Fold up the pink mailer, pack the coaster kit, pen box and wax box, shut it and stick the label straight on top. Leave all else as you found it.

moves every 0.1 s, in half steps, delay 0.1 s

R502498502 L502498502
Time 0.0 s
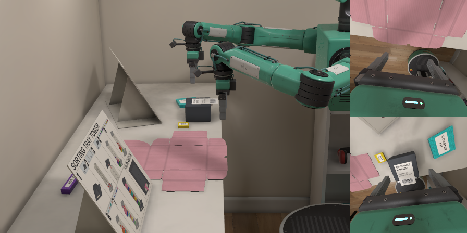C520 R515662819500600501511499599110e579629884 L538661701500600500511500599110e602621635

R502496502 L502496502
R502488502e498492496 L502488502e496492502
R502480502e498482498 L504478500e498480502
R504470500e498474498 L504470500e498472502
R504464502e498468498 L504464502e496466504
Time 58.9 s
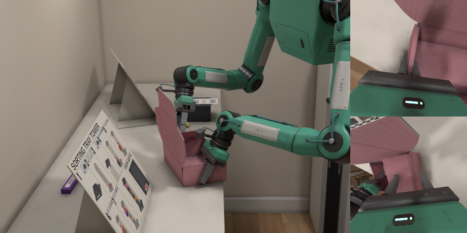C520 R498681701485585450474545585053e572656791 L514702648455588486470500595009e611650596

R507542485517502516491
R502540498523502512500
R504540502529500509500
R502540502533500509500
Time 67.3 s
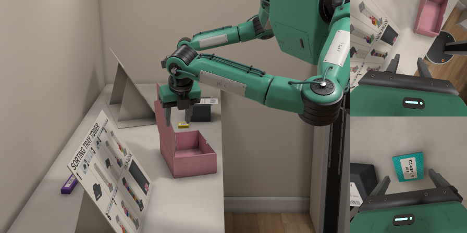C520 R507689861500600500479500598110e597612848 L497639620490592537596498529050e586606562

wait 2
R502496498
L504500496
R502496498 L505500494
hold
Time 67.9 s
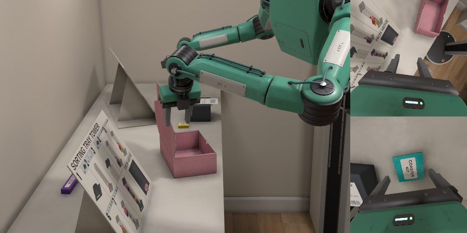C520 R507689860500600500480500598110e597612848 L497639620490593537596498529050e586606562

L504498498
hold
R504500498
R506520501500502502500
R508548503500504502500
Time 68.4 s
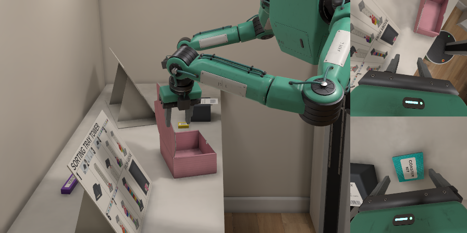C520 R507689860500600500480500598110e597612848 L497639620490593537596498529050e587606562

R506558503
R502550502
R502538500
R502528498500500500496
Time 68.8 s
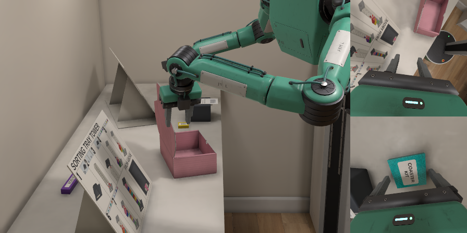C520 R508700861500600500481500598110e596617845 L497639620490593537596498529050e587606562

R502516498
R502504498500500500496
hold
R502496500500500502496
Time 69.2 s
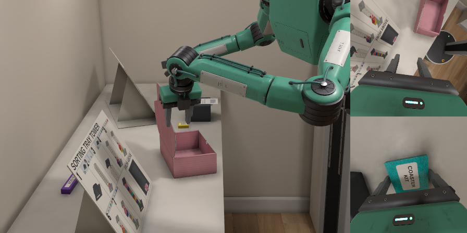C520 R508705861500600500481500598103e594619844 L497639620490593537596498529050e587606562

hold
R502498498500500500496
hold
R502496498500500500496
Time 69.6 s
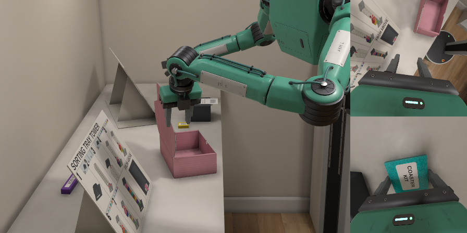C520 R508705861500600500481500598099e595619844 L497639620490593537596498529050e587606562

hold
R502492500
R502476500
R502454498
R504424482
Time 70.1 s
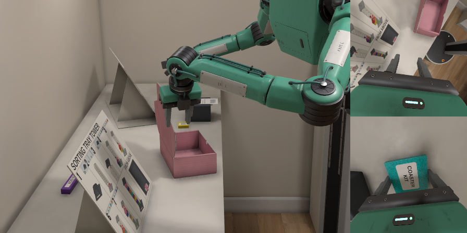C520 R508703861500600500481500598098e595618844 L497639620490593537596498529050e587606562

R503404466
R503426468
R501466484
hold
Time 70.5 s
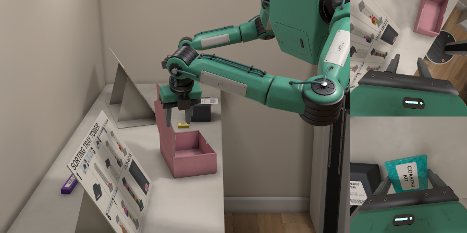C520 R508687856499600500481500598098e599612847 L497639620490593537596498529050e587606562

hold
hold
hold
R502478476
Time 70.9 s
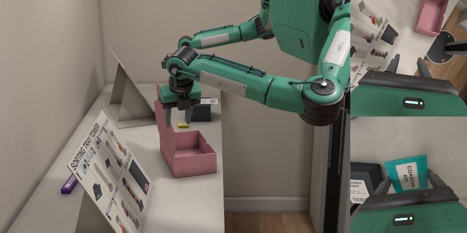C520 R508687856500600500481500598098e599612848 L497639620490593537596498529050e587606562

R502458452
R501446422500498500500
R501448398
R501466378500498500500
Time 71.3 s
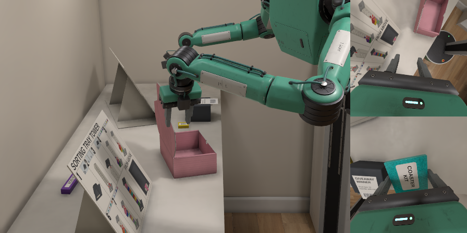C520 R508680847499600500481500598098e600611848 L497639620490593537596498529050e587606562

R500486367
R500498363
R500500363
R500500363500498500500
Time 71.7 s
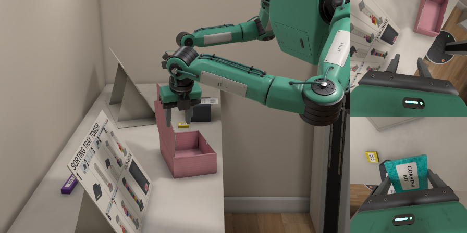C520 R507676820500600500480500598098e597614846 L497639620490593537596498529050e587606562

R500500363
R500500363
R500500363
R500500363
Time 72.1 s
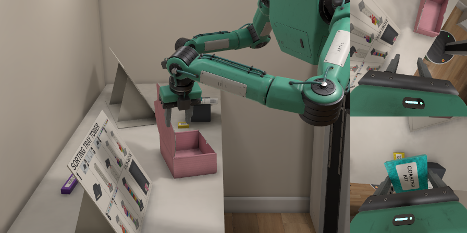C520 R506676792500600501479499598098e586622841 L497639620490593537596498529050e587606562

R498500363498498500500
R498500365e440572412
R498500365e440566406
R496500365e425542417
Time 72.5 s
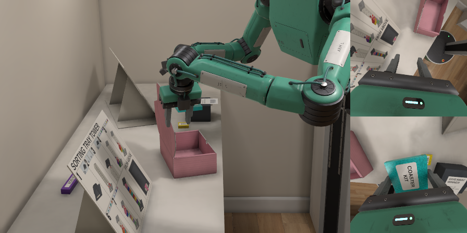C520 R506677763500600500479500598098e573636826 L497639620490593537596498529050e587607562

R494500365e410518428
R492500367e415518416
R490498367e418514408
R490498367500498500500e427516397
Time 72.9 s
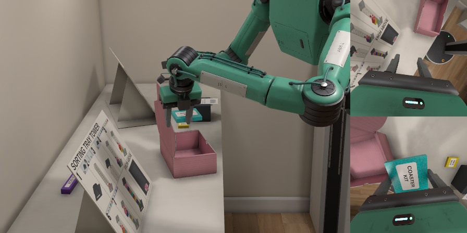C520 R504677735500600500479500598098e557643809 L497639620490593537596498529050e587607562

R490498371e444518388
R499500377e464520390
R506504390
R512530415
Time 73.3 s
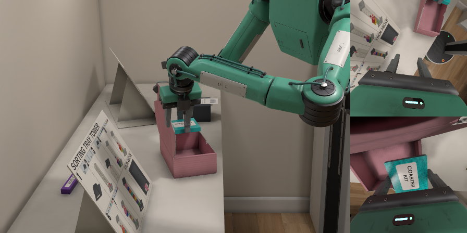C520 R502677707500600501478499597098e545646786 L497639619490593537596498529050e587606562

R513556441
R509574471
R503576490
R502572500
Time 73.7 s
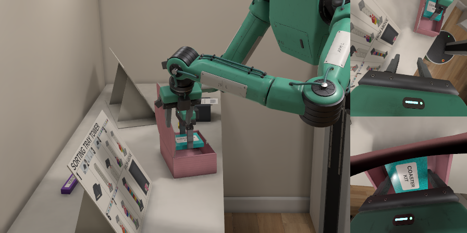C520 R504688693500600501478499597098e545649775 L497639619490592537596498529050e587606562

R502564502
R502548502
R502530502
R502514502
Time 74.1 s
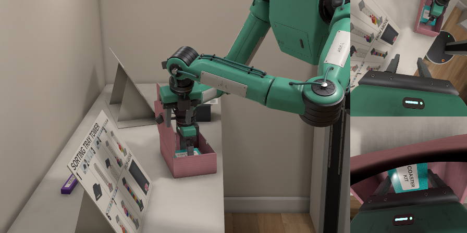C520 R504701692500600500478500597098e548651774 L497639619490592537596498529050e587606562

R502504502498500502512
hold
R502498504500500500500
hold
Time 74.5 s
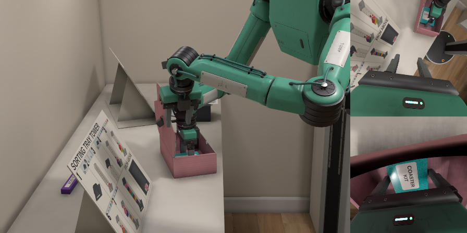C520 R504703692499600499478501597110e549651775 L497639619490592537596498529050e587606562

R502494502
R502472502
R500442502
R500410500
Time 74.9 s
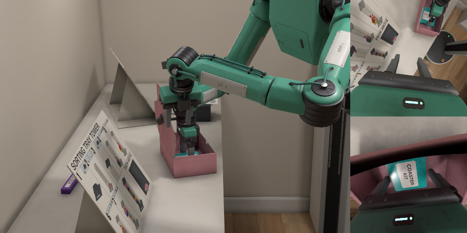C520 R504700693500600500478500597110e549651775 L497639619490592537596498529050e587606562

R502390502500498500500e466484497
R507380515498488502500e461476513
R509380529497476506500e440454543
R513388551495470508500e420424581
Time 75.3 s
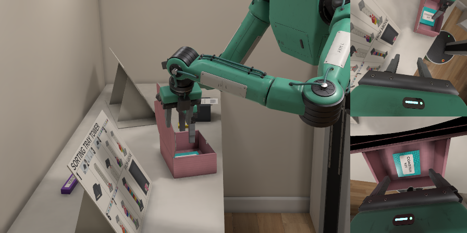C520 R504677694498600498472501596110e543648776 L497639619490592537596498529050e587607562

R518396570495468508500e414396611
R515402584495468506500e421378619
R506404587496468504496e450388612
R494406584496466504500e479410599
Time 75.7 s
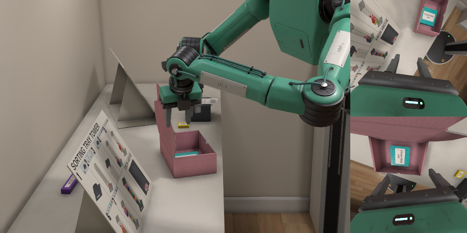C520 R507655708493600494451501587109e527629797 L497639620490592537596498529050e587607562

R483404581493466505496
R472408584493466507500 L502498500
R464412585495466508496
R456420586495468506500
